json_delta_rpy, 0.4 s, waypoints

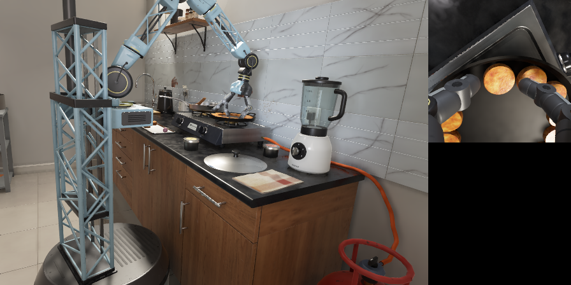R 601 -229 991, -14 8 -99, -64 75 15, 49, tips 0 -37 176, 30 112 167, 0 35 178, -30 107 170. Base. Camera -464 -1168 1157, 68 69 -23, 72 -69 7

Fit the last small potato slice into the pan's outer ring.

{"arm": {"position": {"x": -0.5, "y": 1.8, "z": 18.5}, "rotation": {"roll": 0.0, "pitch": 0.0, "yaw": -0.5}, "grip": 0.37, "thumb": {"thumb_x": 0.0, "thumb_y": -3.3, "thumb_z": 0.0}, "index": {"index_x": 0.0, "index_y": 11.2, "index_z": -9.0}, "middle": {"middle_x": 0.0, "middle_y": 4.7, "middle_z": 0.0}, "ring": {"ring_x": 0.0, "ring_y": 15.5, "ring_z": -11.3}}}
